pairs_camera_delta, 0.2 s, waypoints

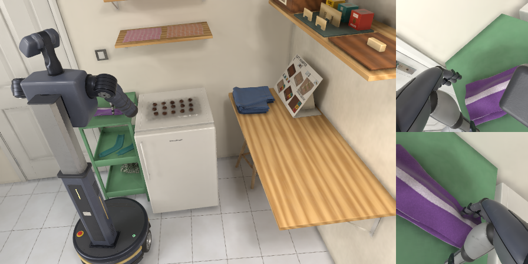R -608 -160 2174, 6 91 42, 7 -42 90, 96, tips 15 -12 123, 21 95 127, 3 107 125, -13 107 121, -28 105 102. L -794 -225 2147, 7 81 58, 5 58 -81, 96, tips 15 12 123, 21 -106 124, 3 -107 125, -13 -107 122, -28 -104 102. Base. Camera 1103, -7 -80 -59

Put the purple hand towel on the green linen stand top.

R: position x=+0 y=-2 z=+8 rotation rx=-0.6 ry=-1.3 rz=-0.8 thumb thumb_x=+0 thumb_y=+0 thumb_z=+0 index index_x=+0 index_y=+2 index_z=-1 middle middle_x=+0 middle_y=+2 middle_z=+0 ring ring_x=+0 ring_y=+0 ring_z=+1 little little_x=+0 little_y=+0 little_z=+0 | L: position x=+0 y=+0 z=+0 thumb thumb_x=+0 thumb_y=+0 thumb_z=+1 index index_x=+0 index_y=+0 index_z=+0 middle middle_x=+0 middle_y=+0 middle_z=+0 little little_x=+0 little_y=+0 little_z=+0 | base forward=+0 left=+0 turn_left=+0.0
